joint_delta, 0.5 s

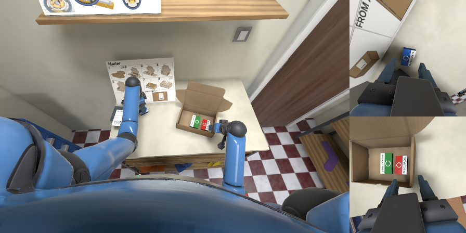R joints 0 -9 122 9 -88 0, 464 -172 106, 42 15 -90, 6 -99 -14, 55. L joints 9 23 79 -1 -102 -60, 574 306 64, 0 0 -100, -78 -63 0, 63. Torso joints 744. Base. Head 8 60. Camera 103 21 825, 49 6 -87, 14 -99 1

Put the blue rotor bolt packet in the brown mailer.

L497500425500574497500 B500500500 E500500
